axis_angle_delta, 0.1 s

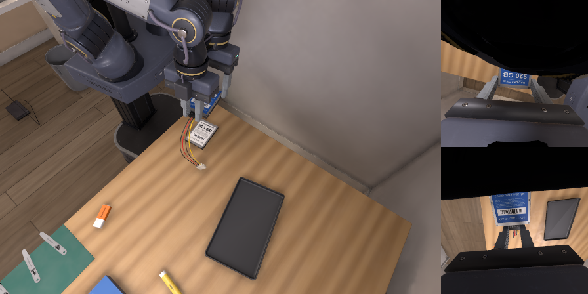R 461 -289 212, 0 -14 -99, 100 1 0, 23. L 459 -191 212, -1 -18 -98, -100 0 1, 69. Camera 700 -598 690, -24 46 -86, 89 46 0

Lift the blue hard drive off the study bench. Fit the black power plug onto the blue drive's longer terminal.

right position: 0.0 -0.4 0.1; rotation: -0.78 0.30 0.55 0.6; gripper: 1.3
left position: 0.0 0.0 0.0; rotation: -0.78 -0.63 -0.05 0.3; gripper: 5.4
